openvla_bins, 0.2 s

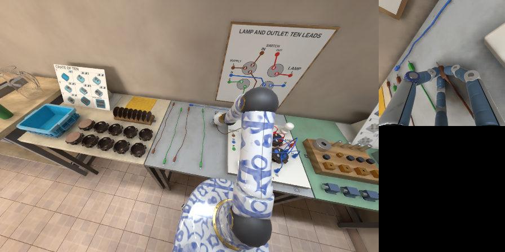R 194 -52 935, -10 -5 99, 13 99 6, 11, tips 0 -12 146, 14 6 146, -13 5 146. Base. Head 12 52. Camera 716, 0 -62 -78

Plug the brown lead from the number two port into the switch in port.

128 128 127 128 128 128 0 128 138 122 116 121 119 140 121 118 128 128 128 128 128
